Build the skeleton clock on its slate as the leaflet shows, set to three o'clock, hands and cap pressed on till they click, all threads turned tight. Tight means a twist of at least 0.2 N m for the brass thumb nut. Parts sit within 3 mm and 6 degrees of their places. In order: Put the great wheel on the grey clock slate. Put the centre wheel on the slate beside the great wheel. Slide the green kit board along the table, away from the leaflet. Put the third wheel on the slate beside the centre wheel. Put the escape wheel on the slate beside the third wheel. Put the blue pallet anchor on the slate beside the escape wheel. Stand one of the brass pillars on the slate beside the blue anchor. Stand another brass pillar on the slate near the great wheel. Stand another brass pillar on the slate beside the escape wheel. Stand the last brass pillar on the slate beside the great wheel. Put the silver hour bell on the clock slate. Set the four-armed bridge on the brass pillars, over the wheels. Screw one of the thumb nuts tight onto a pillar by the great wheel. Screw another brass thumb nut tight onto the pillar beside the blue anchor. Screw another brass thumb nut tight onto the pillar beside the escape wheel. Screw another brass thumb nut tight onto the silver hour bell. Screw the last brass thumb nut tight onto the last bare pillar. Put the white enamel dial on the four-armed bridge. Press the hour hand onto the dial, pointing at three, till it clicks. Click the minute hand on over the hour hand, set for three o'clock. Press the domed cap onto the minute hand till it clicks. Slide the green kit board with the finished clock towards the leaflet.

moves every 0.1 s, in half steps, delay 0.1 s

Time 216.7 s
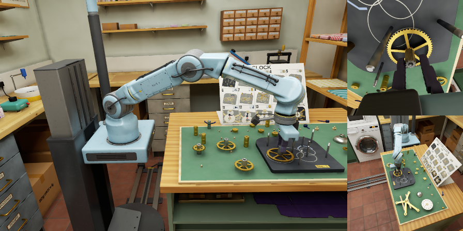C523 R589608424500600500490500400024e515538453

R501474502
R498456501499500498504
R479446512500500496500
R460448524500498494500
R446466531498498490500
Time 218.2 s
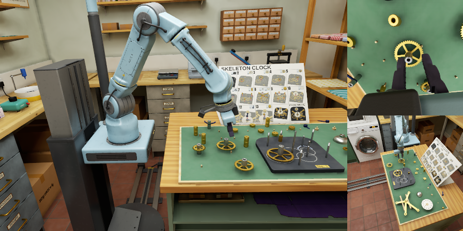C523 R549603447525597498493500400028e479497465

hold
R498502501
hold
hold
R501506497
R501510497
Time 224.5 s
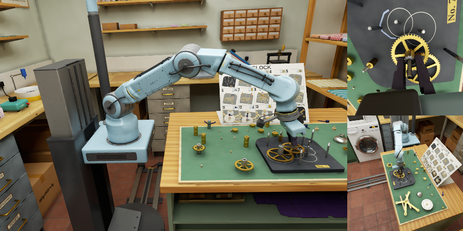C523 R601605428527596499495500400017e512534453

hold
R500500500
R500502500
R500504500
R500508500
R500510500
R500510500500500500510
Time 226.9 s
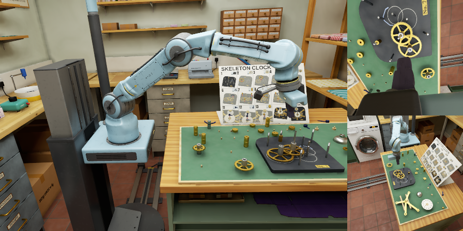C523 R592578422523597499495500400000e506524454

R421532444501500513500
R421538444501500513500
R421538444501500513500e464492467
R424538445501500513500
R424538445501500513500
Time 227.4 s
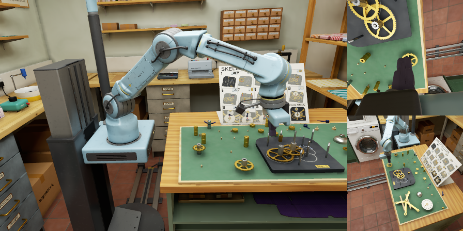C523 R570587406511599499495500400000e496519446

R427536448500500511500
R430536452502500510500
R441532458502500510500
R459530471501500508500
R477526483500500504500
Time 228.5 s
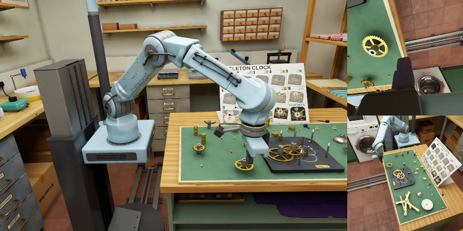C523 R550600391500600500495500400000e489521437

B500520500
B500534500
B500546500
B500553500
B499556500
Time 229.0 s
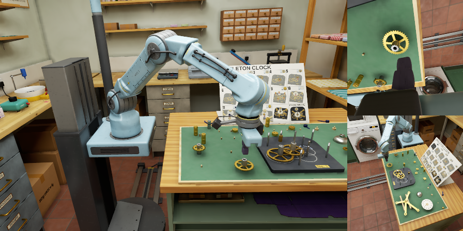C523 R551600407500600500495500400000e490521450

B499555500
B500550500
B500542500
B500530500
B500515500
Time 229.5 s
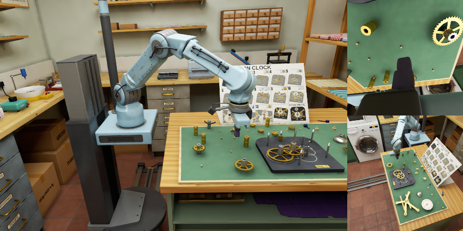C523 R553599435500600500495500400000e491521479

hold
hold
hold
R501500502
hold
hold
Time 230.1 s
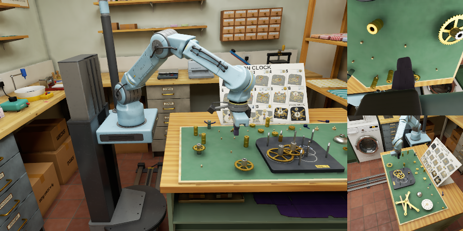C523 R553600436500600500495500400000e491521482

R501514502
R501530502
R501544502
R500548504
R501540504
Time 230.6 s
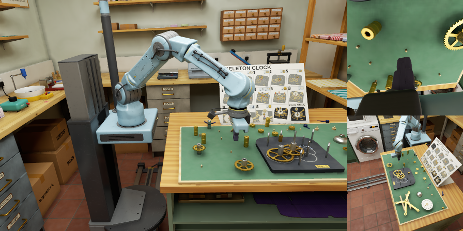C523 R553607437500600500495500400000e492523482

R501528502
R500514500
hold
R500500500
hold
R500502500
R501508497
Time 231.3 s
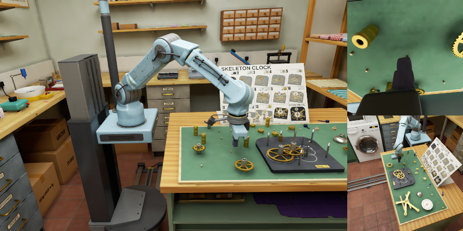C523 R553612437500600500495500400000e494525480

R501514497
R499518498
R500518500
R500518500
R500520500
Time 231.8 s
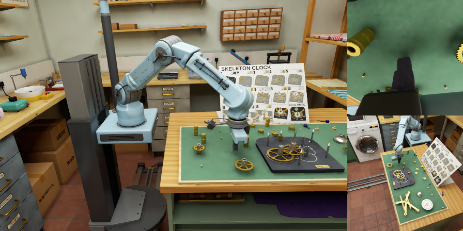C523 R553616437500600500495500400000e495527479

R498514501
R496506500
R491502499
R487502501
R479500501
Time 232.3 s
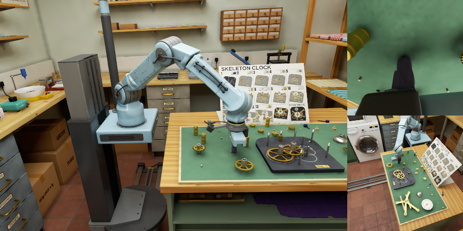C523 R552619437500600500495500400000e495528479

R464500501
R441500501
R419500501
R414500498
R417500495
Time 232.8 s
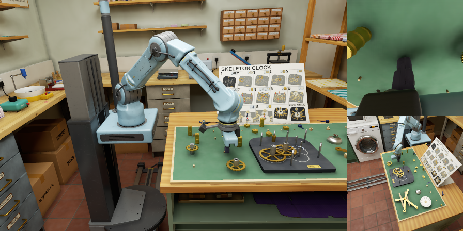C523 R544619438502600499496500400000e489523479

R417500495
R417500495
R417500495
R415500496
R415500496
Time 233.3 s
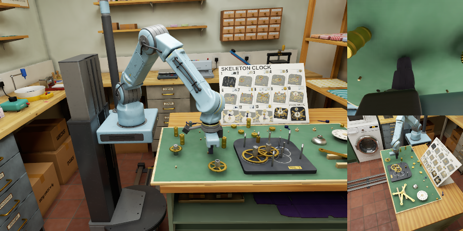C523 R529619437503600499496500400000e480516479

R418500497
R418500497
R416500498
R415500496
R416500498
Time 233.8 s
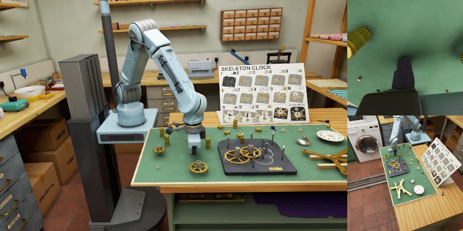C523 R513619437502600499496500400000e471511479

R418500497
R416498498
R416498498
R418498497
R418498499
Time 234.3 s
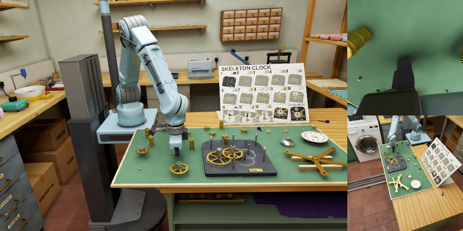C523 R496619436502600499496500400000e462507479

R418498499
R418498499
R418498499
R416498498
R416498498
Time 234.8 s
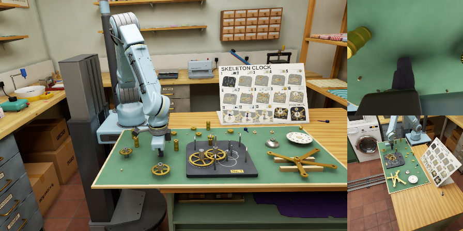C523 R481619436502600499496500400000e453504480

R418498499
R419498501
R418498499
R418498499
R418498499
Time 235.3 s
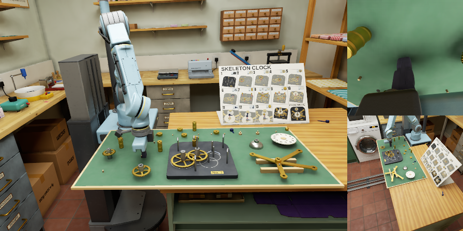C523 R465619436502600500496500400000e444502480

R421498500
R429498499
R440498499
R457498499
hold
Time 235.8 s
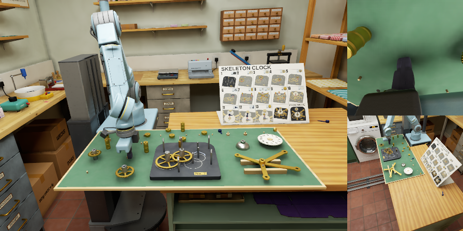C523 R452619435502600500495500400000e436502481

R478498500
hold
R480498499
R489498500
R500498500
R502494499
R504486499
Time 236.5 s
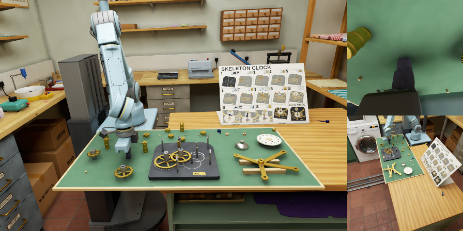C523 R451619435500600500495500400000e437502481

R504474499
R502464493500504500528e490486519
R500458477500512500500
R500456460502522499500
R502462437502528499500
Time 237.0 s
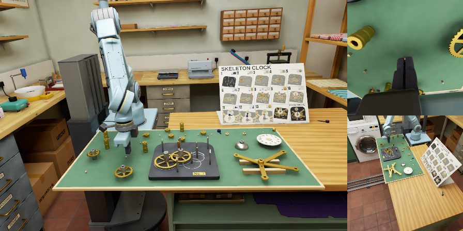C523 R452611433500600500491500400006e436499485

R501474423500530500500
R501486423500528500500
R500492434500524500500
R501500451500518500500
R499508468500514500500
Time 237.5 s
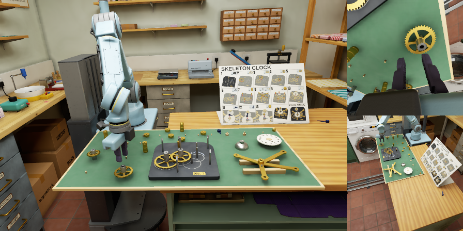C523 R453604415500600500466500406028e438504478

R501508485
hold
R500500500498500501500
hold
hold
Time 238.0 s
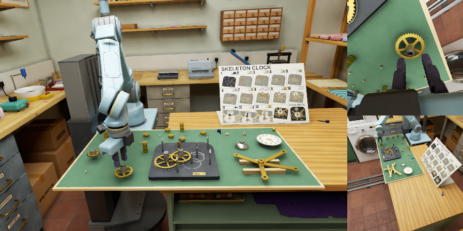C523 R453605410500600500460500409028e439506475

R502504499
R504510499
R504512499
R500512500
R498518501
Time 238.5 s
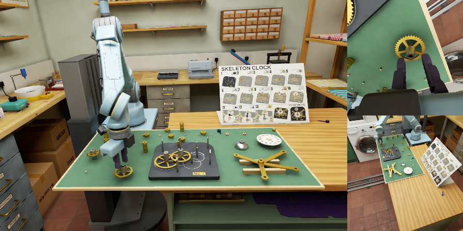C523 R453607410500600500460500408028e439507474

R500526500
R500520500
R499510498
hold
hold
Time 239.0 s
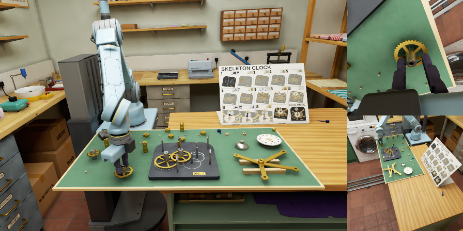C523 R453612410500600500460500408028e439509472

R500500500500500500472
hold
hold
hold
hold
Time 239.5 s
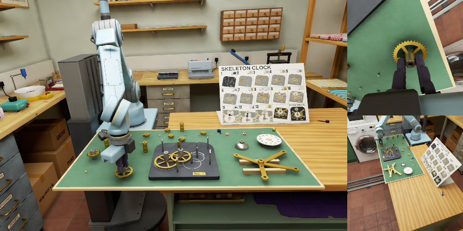C523 R453612410500600500460500409017e439509472

hold
hold
hold
R500476500
R503450501
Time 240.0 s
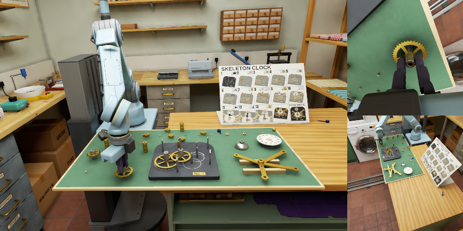C523 R453612410500600500460500409016e439509472

R513426501500504500500
R529410502500506500500
R549410505501508502500
R569420508501510502500
R585440510502510499500
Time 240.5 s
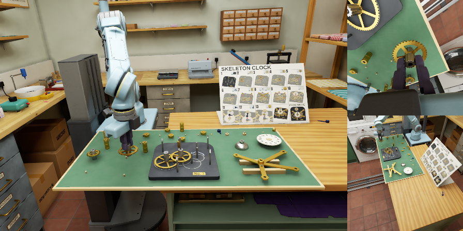C523 R461590411499600500455500411016e442502480

R597452513502510499500
R599462512500510500500
R603468512500510500500
R603474512500512500500e540510500
R603484512500512500500
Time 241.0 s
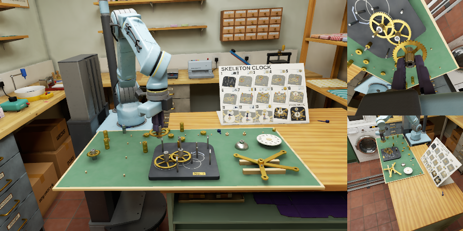C523 R488578415500600500446500416016e454501485

R597510513500510500500
R590540511500510500500
R562566506500510500500
R534578504499508498500
R512566504499506498500
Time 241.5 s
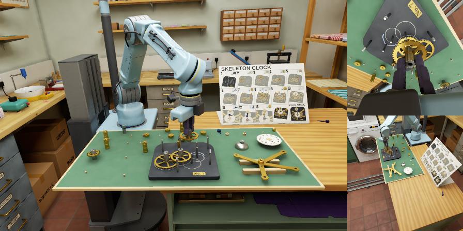C523 R510587418499600501438500421016e466507481

R505546502500504500500
R500522500
R497506499
hold
hold
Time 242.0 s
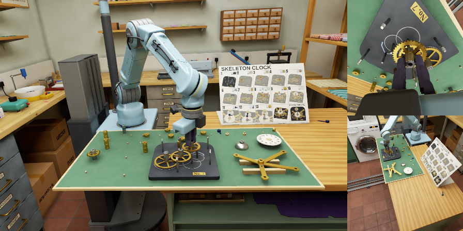C523 R511596418500600500436500423016e469510479

R500500500
R502500499
R504502499
hold
R500502500
R500506500
R500510500
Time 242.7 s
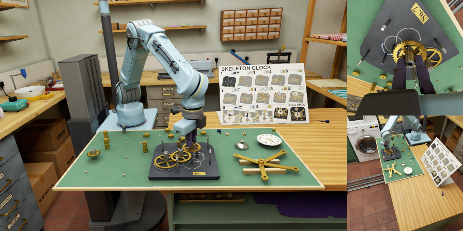C523 R511597418500600500436500423016e469510478

R500512500
R501510502
R501510502
R500510500
R500512500500502500500
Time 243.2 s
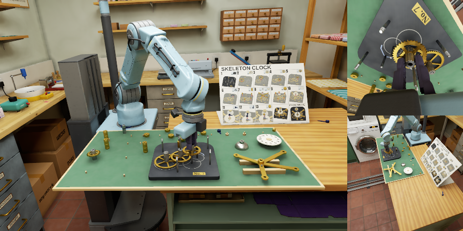C523 R512600418500600500436500423016e470511477

R500512500
R500510500
R500510500
R500510500
R500510500
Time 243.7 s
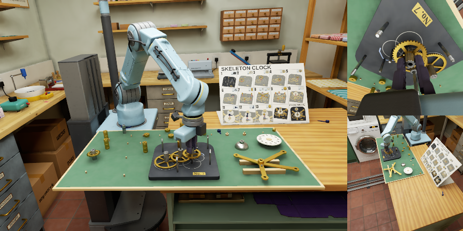C523 R512603418500600501436500423016e470513477

R500510500
R500510500
R500510500
R500512500
R500512500
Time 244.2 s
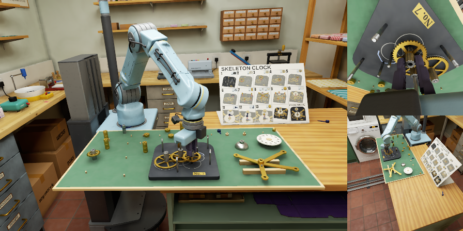C523 R512606418500600501436500423016e471514476

R500510500500500500510
R500506500500500500507
hold
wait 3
R501498502
R501492502
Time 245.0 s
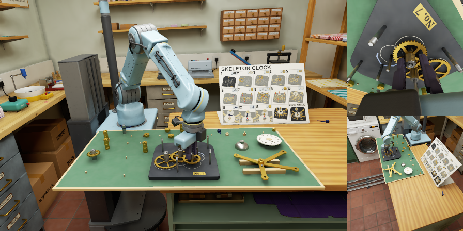C523 R512608418500600501436500423024e471515475

R501474502
R498454501500500500504
R486432503500502500500
R469420508500506500500
R441432514500508500500
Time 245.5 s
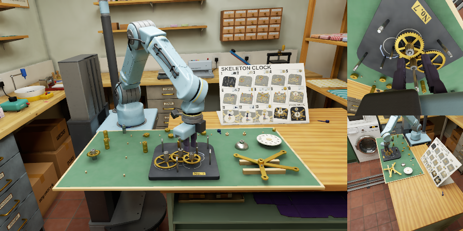C523 R510598419500600501435500424028e469510479

R417454519500510500500
R406484523500510500500
R400502525500510500500e447468529
R400514525500510500500e449474524
R402516522500510500500e455478521
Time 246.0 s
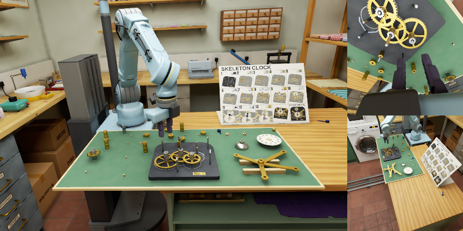C523 R488588424500600500429500430028e456499488

R400518525500512500500
R398518526500512500500
R400518525501510502500
R398518524501510502500
R400518523500510500500
